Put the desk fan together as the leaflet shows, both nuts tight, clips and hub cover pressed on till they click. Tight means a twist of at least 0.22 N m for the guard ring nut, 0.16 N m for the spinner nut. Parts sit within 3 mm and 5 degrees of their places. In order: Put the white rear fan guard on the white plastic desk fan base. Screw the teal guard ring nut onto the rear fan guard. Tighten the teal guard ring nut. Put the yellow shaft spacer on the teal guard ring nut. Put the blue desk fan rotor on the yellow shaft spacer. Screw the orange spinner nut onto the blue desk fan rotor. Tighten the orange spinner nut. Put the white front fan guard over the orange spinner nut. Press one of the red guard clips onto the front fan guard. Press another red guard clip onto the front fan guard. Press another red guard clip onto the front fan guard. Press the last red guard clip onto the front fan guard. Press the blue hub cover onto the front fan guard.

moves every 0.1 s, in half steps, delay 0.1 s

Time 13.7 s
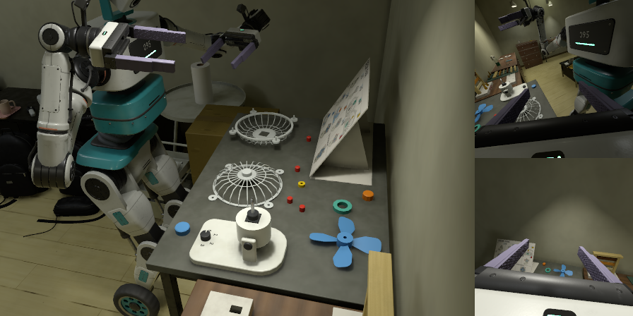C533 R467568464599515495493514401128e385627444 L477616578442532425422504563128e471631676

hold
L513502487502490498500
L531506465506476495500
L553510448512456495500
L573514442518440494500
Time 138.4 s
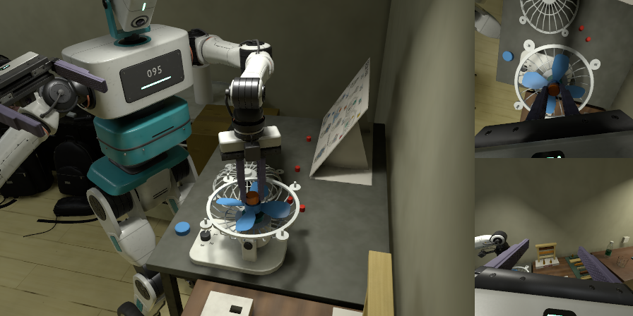C533 R430568399585515450448514416128e348627418 L502649435500600500599500511030e509590509

hold
hold
L500500502500500500510
L500500502500500500508
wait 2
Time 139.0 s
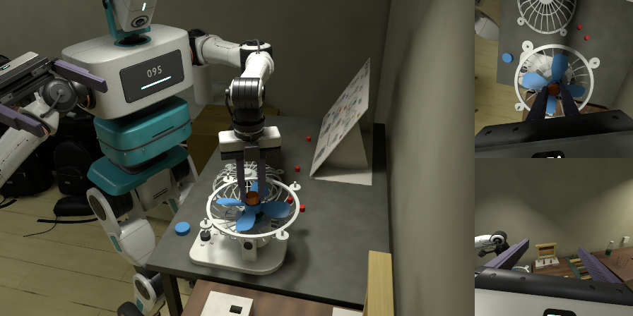C533 R430568399585515450448514416128e348627418 L502649435500600499600500510030e509590510

hold
hold
L500500498500480500500
L500500498500438500500
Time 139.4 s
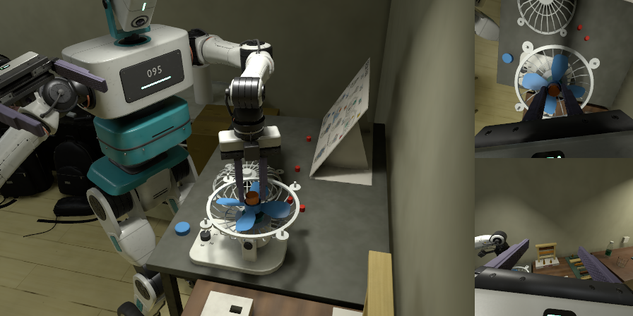C533 R430568399585515450448514416128e348627418 L502649435500600500599500516038e509590510

L500500500500402500500
L500500500500388500500
L500500500500386500500
L500500500500386502500
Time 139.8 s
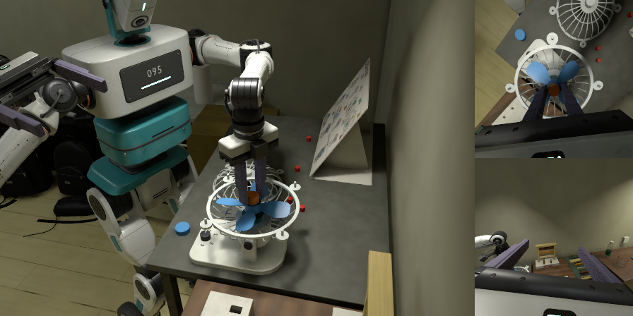C533 R430568399585515450448514416128e348627418 L502649435500600500567500574038e509590509

L500500500500386502500
L500500500500386500500
L500498500500386500500
L500498500500386500500
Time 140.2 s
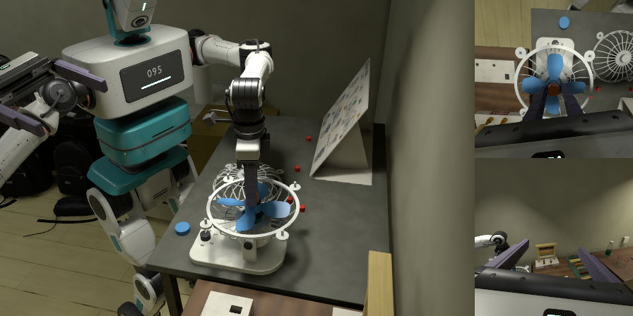C533 R430568399585515450448514416128e348627418 L502649435500600500487500599038e509590509

L502500500500386500500
L500500500500386500500
L500500500500386500500e500508498
L500500500500388500500
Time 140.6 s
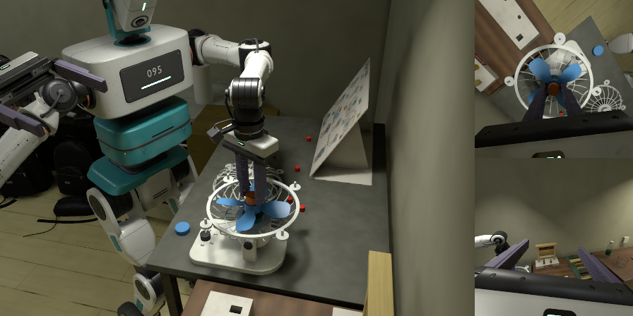C533 R430568399585515450448514416128e348627418 L502649435500600500411500545038e508590509

L500502500500388500500
L500502500500386500500
L498500500498386500500
L500500500498386500500
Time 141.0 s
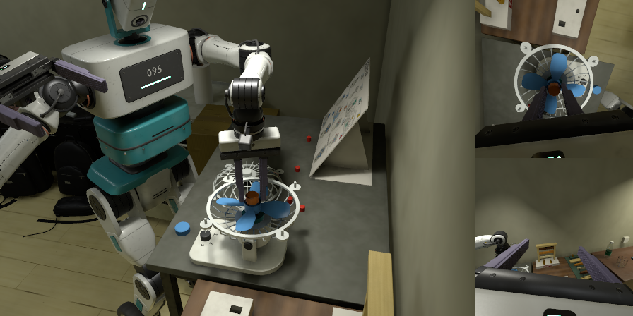C533 R430568399585515450448514416128e348627418 L502649435500600500404500473038e509591509

L500500500500386500500
L500500500500386502500
L500500500500386500500
L502500500500386500500
